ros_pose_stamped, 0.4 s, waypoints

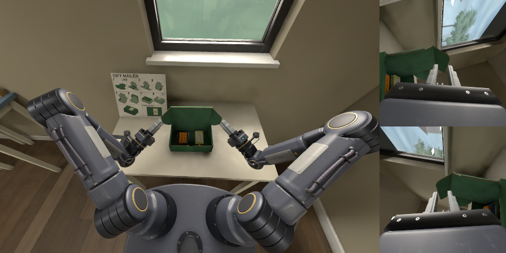R 443 -138 236, 68 68 26, 34 1 -94, 24. L 428 178 235, 74 -62 26, -34 -1 94, 24. Base. Head 3 54. Camera 45 5 749, 59 4 -81, 6 -100 0
right_pose: {position: {x: 0.4426, y: -0.1376, z: 0.2359}, orientation: {x: -0.585, y: 0.165, z: -0.387, w: 0.693}}
right_gripper: {position: 0.0243}
left_pose: {position: {x: 0.4279, y: 0.1779, z: 0.2350}, orientation: {x: 0.578, y: 0.191, z: 0.416, w: 0.676}}
left_gripper: {position: 0.0243}
base: {forward: 0.0000, left: 0.0000, turn_left: 0.000}
head: {pan: 0.061, tilt: 0.943}

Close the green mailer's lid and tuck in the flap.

right_pose: {position: {x: 0.4954, y: -0.1707, z: 0.2563}, orientation: {x: -0.654, y: -0.051, z: -0.267, w: 0.706}}
right_gripper: {position: 0.0664}
left_pose: {position: {x: 0.4777, y: 0.2155, z: 0.2549}, orientation: {x: 0.655, y: -0.021, z: 0.296, w: 0.695}}
left_gripper: {position: 0.0825}
base: {forward: 0.0001, left: -0.0001, turn_left: 0.000}
head: {pan: 0.060, tilt: 0.943}
